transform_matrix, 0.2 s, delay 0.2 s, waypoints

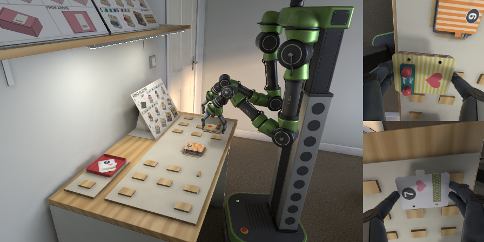R 373 -249 899, -1 0 -100, -96 28 1, 98, tips 0 -57 145, 12 58 147, -12 58 147. L 382 35 914, 0 0 -100, 96 -28 0, 97, tips 0 57 146, 12 -57 146, -12 -57 146. Base. Camera 506 1305 1515, 4 -91 -40, -100 -5 1
right matrix: -0.283 -0.959 -0.009 0.373 -0.959 0.283 0.003 -0.249 -0.001 0.010 -1.000 0.899; gripper: 0.098; thumb: 0.000 -0.057 0.145; index: 0.012 0.058 0.147; middle: -0.012 0.058 0.147
left matrix: 0.281 0.960 -0.001 0.382 0.960 -0.281 0.001 0.035 0.000 -0.001 -1.000 0.914; gripper: 0.097; thumb: 0.000 0.057 0.146; index: 0.012 -0.057 0.146; middle: -0.012 -0.057 0.146
base: 0.000 0.000 0.000

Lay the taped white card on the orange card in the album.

right matrix: -0.276 -0.961 -0.007 0.373 -0.961 0.276 0.005 -0.248 -0.003 0.009 -1.000 0.899; gripper: 0.083; thumb: 0.000 -0.052 0.146; index: 0.012 0.052 0.147; middle: -0.012 0.053 0.147
left matrix: 0.276 0.961 -0.006 0.382 0.961 -0.276 -0.002 0.035 -0.004 -0.005 -1.000 0.915; gripper: 0.082; thumb: 0.000 0.048 0.147; index: 0.012 -0.049 0.148; middle: -0.012 -0.049 0.148
base: 0.035 0.116 -0.003
